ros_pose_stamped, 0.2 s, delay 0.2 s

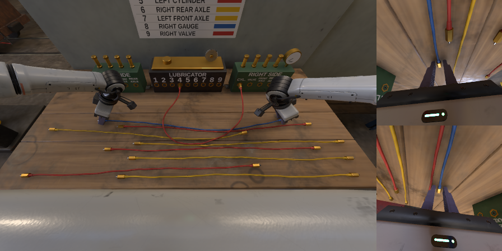R 502 -435 17, 13 -56 -82, 97 23 0, 24. L 497 396 17, 0 57 -82, -100 1 0, 24. Base. Head 0 57. Camera 140 0 522, 54 0 -84, 0 -100 0
right_pose: {position: {x: 0.5021, y: -0.4347, z: 0.0172}, orientation: {x: 0.591, y: 0.748, z: -0.189, w: 0.236}}
right_gripper: {position: 0.0244}
left_pose: {position: {x: 0.4967, y: 0.3960, z: 0.0167}, orientation: {x: -0.672, y: 0.676, z: 0.213, w: 0.213}}
left_gripper: {position: 0.0243}
base: {forward: 0.0000, left: 0.0000, turn_left: 0.000}
head: {pan: 0.002, tilt: 1.000}

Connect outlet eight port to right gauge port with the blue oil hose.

right_pose: {position: {x: 0.5020, y: -0.4347, z: 0.0171}, orientation: {x: 0.591, y: 0.748, z: -0.189, w: 0.236}}
right_gripper: {position: 0.0000}
left_pose: {position: {x: 0.4967, y: 0.3959, z: 0.0167}, orientation: {x: -0.672, y: 0.676, z: 0.212, w: 0.213}}
left_gripper: {position: 0.0003}
head: {pan: 0.001, tilt: 0.999}
